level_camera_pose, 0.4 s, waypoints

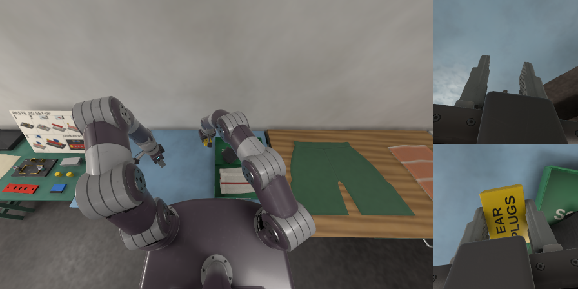R -64 754 557, -10 96 26, 94 1 34, 48. L -304 703 365, 1 100 0, 64 0 -77, 40. Base. Head 0 56. Camera 875, 0 83 56, 100 0 0
R484688389490596526594501534048 L424676341501600500564500423040 B500500500 E500500

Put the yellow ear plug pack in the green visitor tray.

R521688384495596527598500518046
